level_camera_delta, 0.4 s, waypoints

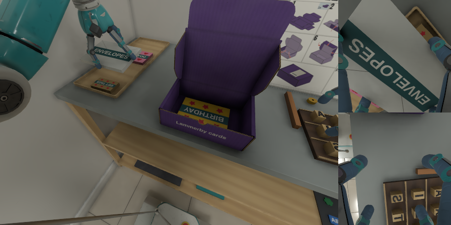R 343 204 150, -19 95 23, 91 9 40, 94, tips 0 -54 123, 54 0 123, 0 53 123, -54 0 123. L -189 199 427, 5 99 15, -39 16 -90, 108, tips 0 63 123, 87 0 116, 0 -59 124, -86 0 117. Base. Head 21 49. Camera 1127, 0 76 65, 100 0 0

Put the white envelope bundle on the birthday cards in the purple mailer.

R500500500t500500500i500500500m500500500r500500500 L575486361523499489486t500480501i499500501m500531498r500500500 B500500500 E501500
